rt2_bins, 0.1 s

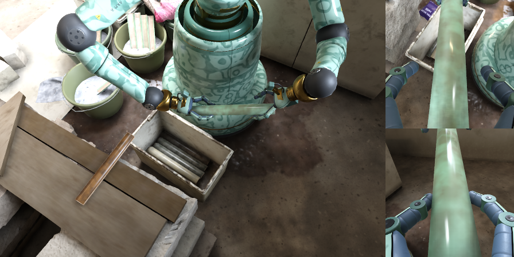R 349 -127 462, 41 90 -13, 91 -41 0, 25, tips 0 -17 95, 0 19 96. L 398 -17 506, -28 -65 -71, -92 39 0, 54, tips 0 33 96, 0 -32 97. Camera 753 -265 1136, -47 9 -88, 25 97 -3

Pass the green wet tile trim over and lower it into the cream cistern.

0 128 128 128 128 128 128 223 128 128 128 128 128 128 128 126 124 128 128 128 89 128 128 128 128 128 128
